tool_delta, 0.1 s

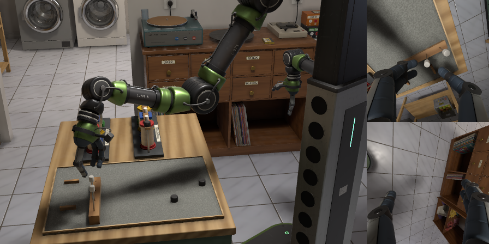R 463 897 2071, -20 86 47, -34 -51 79, 126, tips 0 -75 146, 12 74 147, -12 74 147. L -286 735 1207, 0 100 0, -42 0 -91, 41, tips 0 29 146, 12 -29 146, -12 -29 146. Base. Camera 1717, -1 44 90, 100 1 0

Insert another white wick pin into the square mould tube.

R500500500i500500500m500500500 L499500504500500500498t500498500i500502500m500503500 B500500500
